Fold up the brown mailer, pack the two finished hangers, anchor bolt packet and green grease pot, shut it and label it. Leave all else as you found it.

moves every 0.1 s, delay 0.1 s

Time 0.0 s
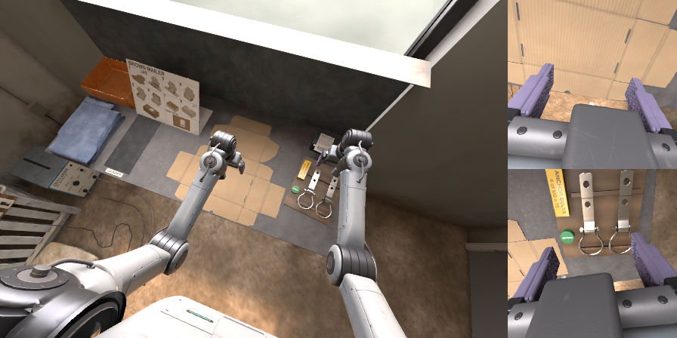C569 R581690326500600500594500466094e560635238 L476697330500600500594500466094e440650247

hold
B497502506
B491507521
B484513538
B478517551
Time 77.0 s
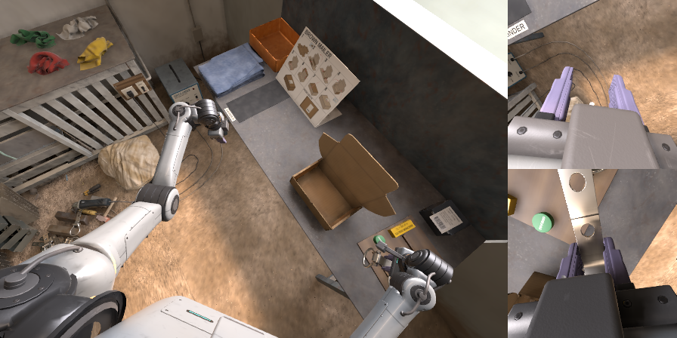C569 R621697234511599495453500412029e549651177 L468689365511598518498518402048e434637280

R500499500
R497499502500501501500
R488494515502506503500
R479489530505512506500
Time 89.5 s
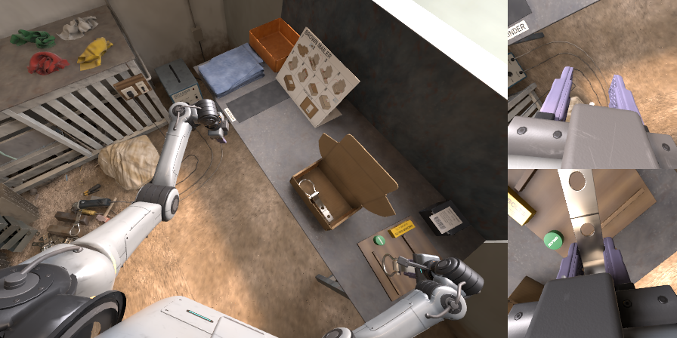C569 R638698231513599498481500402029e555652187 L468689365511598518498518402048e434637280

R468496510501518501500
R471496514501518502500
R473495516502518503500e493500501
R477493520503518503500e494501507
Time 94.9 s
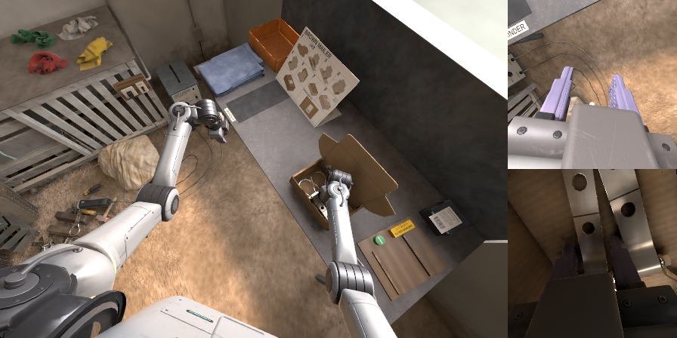C569 R589731305512599494406510468044e560641228 L468689365511598518498518402048e434637280

R501477500
R501457500
R501448499500499500500
R501449496499497500500
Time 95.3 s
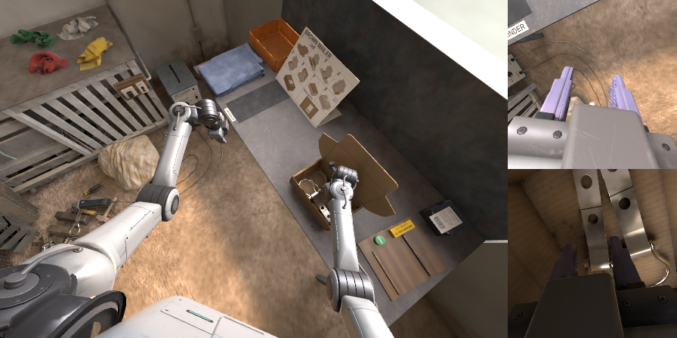C569 R589718305512599494406510468044e561644224 L468689365511598518498518402048e434637280

R505459487499492500500
R509471478499486500503
R512485472498482500500
R512494472498481499504
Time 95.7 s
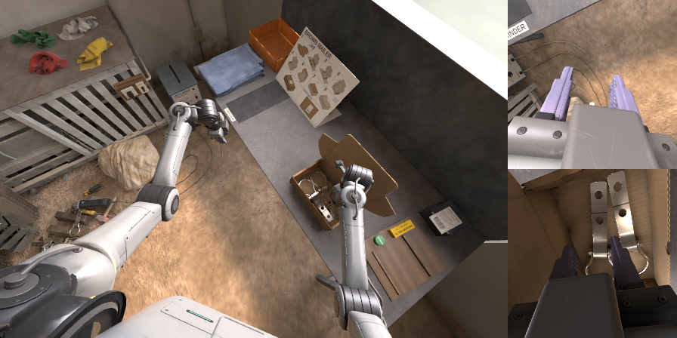C569 R592702298513599496412510453044e565647214 L468689365511598518498518402048e434637280

R512498472499481499500
R512499472499482500500
R512499472499482500500
R512498472499481499503
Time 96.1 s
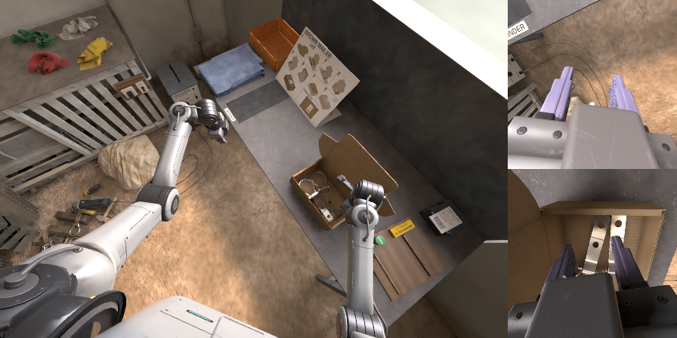C569 R597701285515599498429509430048e566649201 L468689365511598518498518402048e434637280

R512499472499481499500
R512499472499482499500
R512499472499482500500
R512499472499481500503
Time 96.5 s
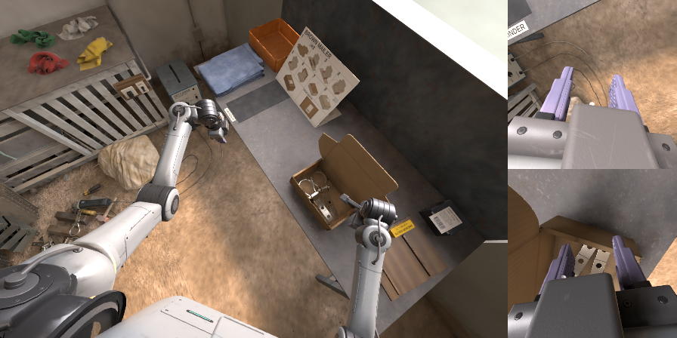C569 R603700273517599502452509413051e562651188 L468689365511598518498518402048e434637280

R511499472499481499500
R511499472499482499500
R512499473499482499500
R513499474499482499500e476501496
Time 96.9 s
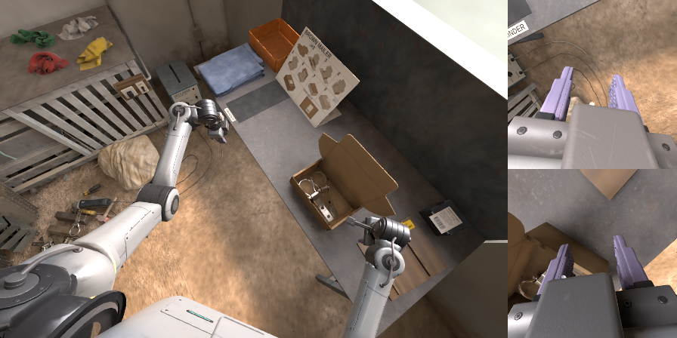C569 R608700260516599505479509403054e555651180 L468689365511598518498518402048e434637280

R516499475499482499500e478501503
R521499479499482499503e486500507
R532500490499483497500e502501512
R542501500499484496500e520501515
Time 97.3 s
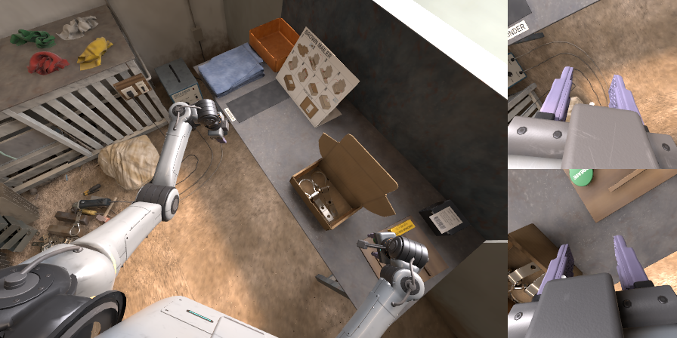C569 R616699250516598509507508401054e546652180 L468689365511598518498518402048e434637280

R549501511499488495500e534500515
R550502518499492494500e543497514
R550503521499493494500e547494513
R550502521500493494500e547490513
